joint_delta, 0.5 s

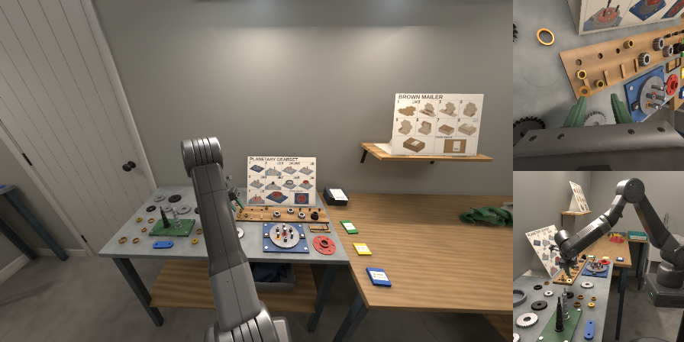R joints -19 54 73 -29 69 50, 632 24 936, -5 -50 -87, -28 -83 49, 43. Torso joints 484. Base. Camera -77 -7 1552, 87 -8 -49, -9 -100 0

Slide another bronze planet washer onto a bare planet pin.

R512482517526454318493 B500500500
